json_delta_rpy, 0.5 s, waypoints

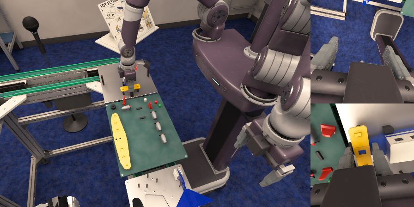R 430 -203 986, 0 0 -100, -2 -100 0, 40. L 252 399 1234, 0 0 -100, 0 -100 0, 94. Base. Camera 563 522 1685, -23 -62 -75, -95 32 3

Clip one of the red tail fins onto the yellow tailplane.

{"right": {"position": {"x": -3.2, "y": 5.3, "z": 24.8}, "rotation": {"roll": -0.1, "pitch": 0.1, "yaw": -4.0}, "grip": 0.40}, "left": {"position": {"x": 0.3, "y": 0.2, "z": -0.2}}, "base": {"forward": 0.1, "left": 0.2, "turn_left": 0.0}}
